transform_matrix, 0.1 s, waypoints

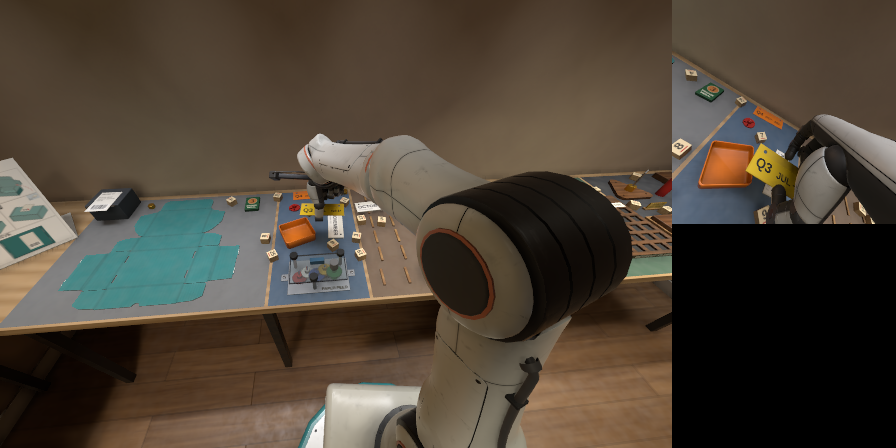R 634 232 906, 0 1 -100, 100 0 0, 30, tips 23 32 158, 23 101 159, 9 64 89, -14 60 80, -31 60 72. Base. Camera 23 160 1433, 72 2 -69, 3 -100 0
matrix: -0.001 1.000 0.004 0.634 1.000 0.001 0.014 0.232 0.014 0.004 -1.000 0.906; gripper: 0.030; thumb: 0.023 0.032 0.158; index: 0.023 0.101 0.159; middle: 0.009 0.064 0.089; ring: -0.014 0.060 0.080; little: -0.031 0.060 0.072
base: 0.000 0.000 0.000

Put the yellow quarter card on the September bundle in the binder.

matrix: 0.059 0.998 -0.002 0.620 0.998 -0.059 0.003 0.154 0.002 -0.002 -1.000 0.908; gripper: 0.015; thumb: 0.023 0.039 0.156; index: 0.024 0.095 0.157; ring: -0.015 0.061 0.080; little: -0.030 0.059 0.073
base: -0.001 0.000 0.000
